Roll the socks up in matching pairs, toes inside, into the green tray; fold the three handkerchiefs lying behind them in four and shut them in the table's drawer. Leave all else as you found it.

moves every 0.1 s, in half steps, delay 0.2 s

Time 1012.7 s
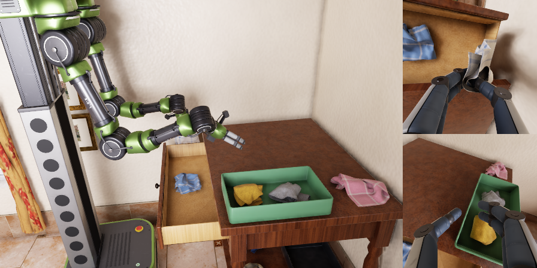C526 R527642516574564521543479412030t500476646i512523647m488523647e412628503 L467676622509597524491477597000t500504645i512498646m488495648e380631613

L502546448510498501500
L503544452508500501500
L502540458506500499500
L501536464506500499500
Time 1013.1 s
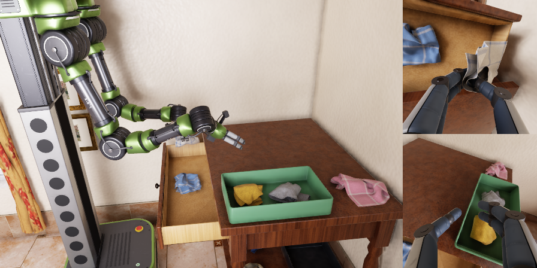C526 R527642516574564521543479412030t500476646i512523647m488523647e412628503 L468683613508595530490471595000t500504645i512498646m488495648e384630610

L500530472
L499524478504500501500
L498516486
hold
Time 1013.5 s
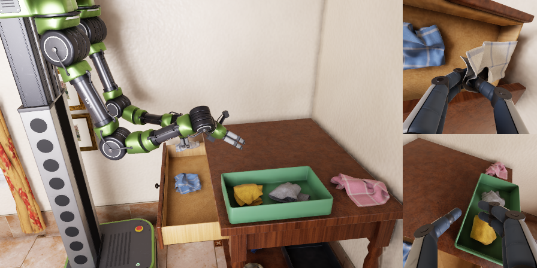C526 R527642516574564521543479412030t500476646i512523647m488523647e412628503 L469689607508594534490467594000t500504645i512498646m488495648e388629607

L498502498
hold
hold
hold
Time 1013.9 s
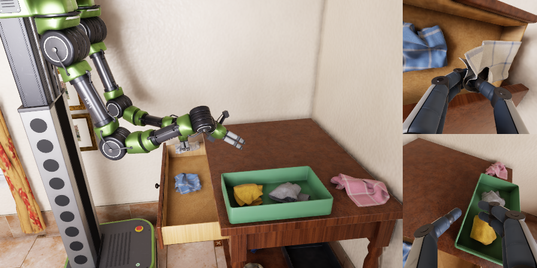C526 R527642516574564521543479412030t500476646i512523647m488523647e412628503 L469691605507594535490466594000t500504645i512498646m488495648e389629606

hold
hold
hold
hold
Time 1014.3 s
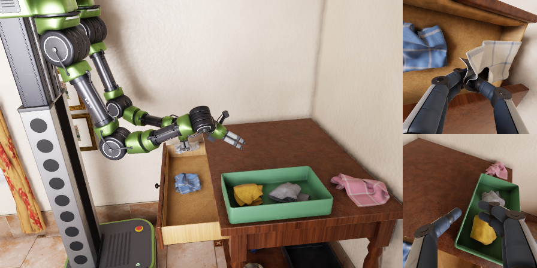C526 R527642516574564521543479412030t500476646i512523647m488523647e412628503 L469691606507594534490466594000t500504645i512498646m488495648e389629606

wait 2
L499500496
L499504490502500500500
L501506482
L501510478504500501500
L502512474
L502512472504500501500
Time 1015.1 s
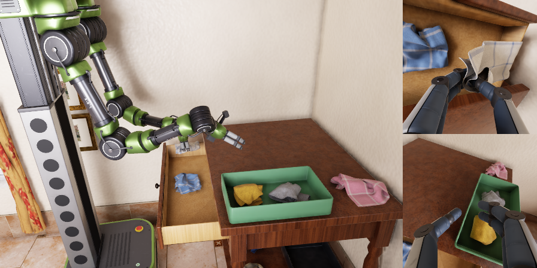C526 R527642516574564521543479412030t500476646i512523647m488523647e412628503 L469692604507593535490466593000t500504645i512498646m488495648e390629605

L502514470504500501500
L500514472
L502514472
L500516472
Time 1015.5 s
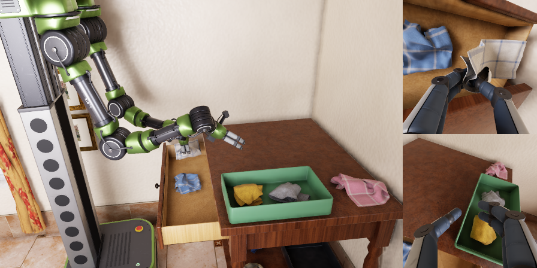C526 R527642516574564521543479412030t500476646i512523647m488523647e412628503 L469694600507593537490464593000t500504645i512498646m488495648e393627603

L502516472
L502516472
L502516474
L502516476500500500500
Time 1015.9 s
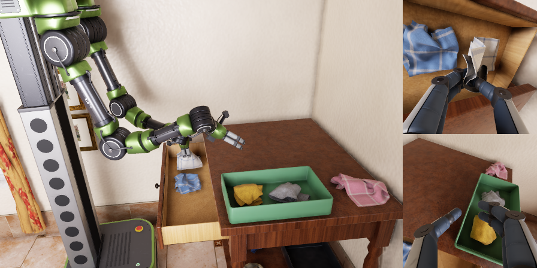C526 R527642516574564521543479412030t500476646i512523647m488523647e412628503 L470696596507592538490463592000t500504645i512498646m488495648e396626600

L501514480
L500512484
hold
L499504494
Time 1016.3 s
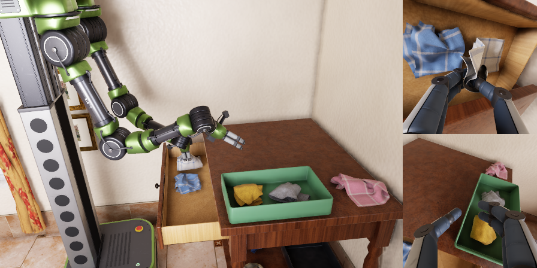C526 R527642516574564521543479412030t500476646i512523647m488523647e412628503 L470699592507592538490463592000t500504645i512498646m488495648e399624597

hold
hold
hold
hold
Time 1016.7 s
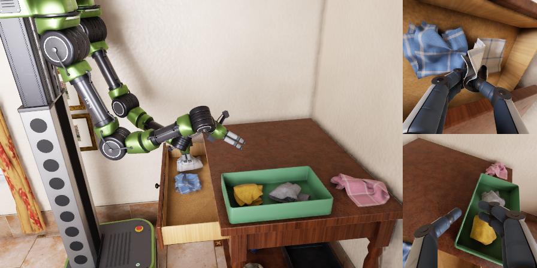C526 R527642516574564521543479412030t500476646i512523647m488523647e412628503 L470700590507592538490463592000t500504645i512498646m488495648e400624596

L499498506496500499500
L500498512492500499500
L499498518486500498500
L498498524482500497500
L500498530478500497500
L499500534474500498500
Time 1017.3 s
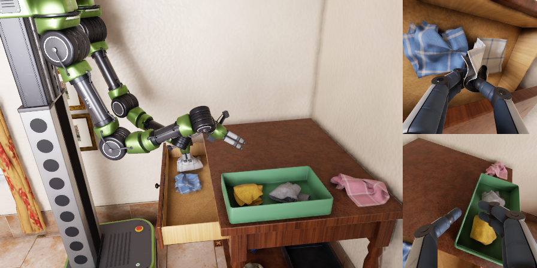C526 R527642516574564521543479412030t500476646i512523647m488523647e412628503 L471700591507593535490466593000t500504645i512498646m488495648e399625597

L500500538470500498500
L500500540470500498500
L500500542470500496500
L500502542470500496500
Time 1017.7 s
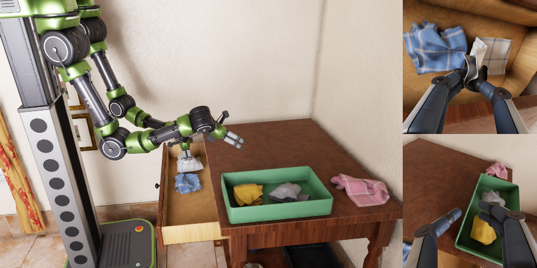C526 R527642516574564521543479412030t500476646i512523647m488523647e412628503 L471700595508597522489478597000t500504645i512498646m488495647e393627603

L498502542468500495500
L498504542468500497500
L497506544468500497500
L499510544468500497500
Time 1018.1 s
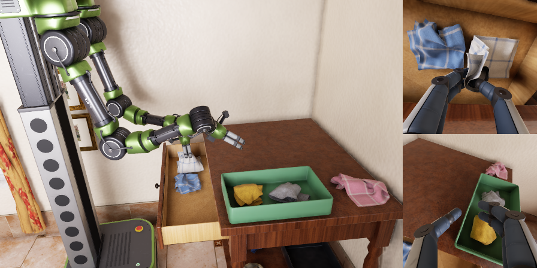C526 R527642516574564521543479412030t500476646i512523647m488523647e412628503 L471701601510599506489495599000t500504645i512498646m488495647e388629609

L497514546468500497500
L499516546468500495500
L497518546470500496500
L497520548470500498500
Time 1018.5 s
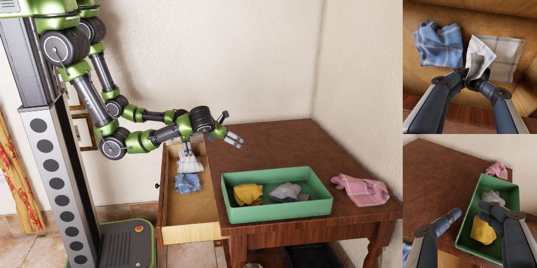C526 R527642516574564521543479412030t500476646i512523647m488523647e412628503 L471702608511599489489512599000t500504645i512498646m488495647e383631613

L497524548470500498500
L495528548468500497500
L495536548468500497500
L495542548470498498500
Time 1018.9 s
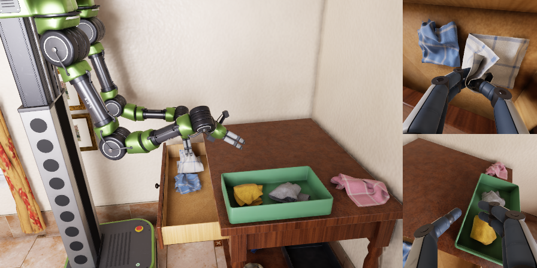C526 R527642516574564521543479412030t500476646i512523647m488523647e412628503 L471705614512595473489528595000t500504645i512498646m488495647e381631616

L495544546472498498500
L496544542476498498500
L495538534480500497500
L496532526484500498500
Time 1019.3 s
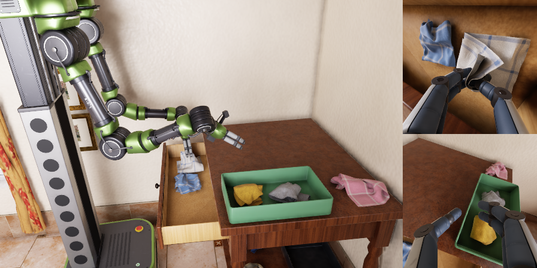C526 R527642516574564521543479412030t500476646i512523647m488523647e412628503 L471711621513589457489544589000t500504645i512498646m488495647e382631618

L497520518
L499510510
L497504504498500500500
hold
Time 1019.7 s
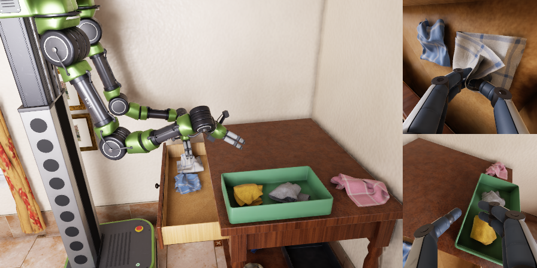C526 R527642516574564521543479412030t500476646i512523647m488523647e412628503 L470717626514585449490553584000t500504645i512498646m488495647e385630621

hold
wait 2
L498500502502500500500
L498504502
L497508504506500503500
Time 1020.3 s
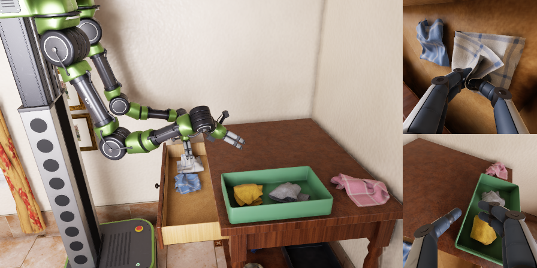C526 R527642516574564521543479412030t500476646i512523647m488523647e412628503 L470717626515584448490553584000t500504645i512498646m488495647e385630621

L495510505506500503500
L497512508508500503500
L495512507508500501500
L497512508510500501500
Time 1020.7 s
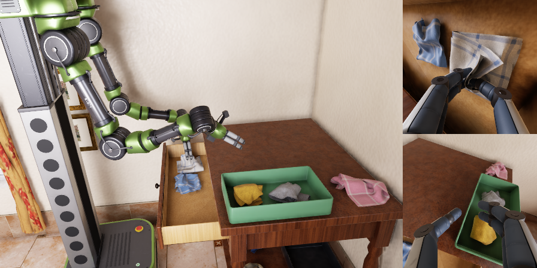C526 R527642516574564521543479412030t500476646i512523647m488523647e412628503 L470719627514586450489551585000t500504645i512498646m488495647e386630621

L497512508508500501500
L497512508508500503500
L497512508508500503500
L497510506508500503500
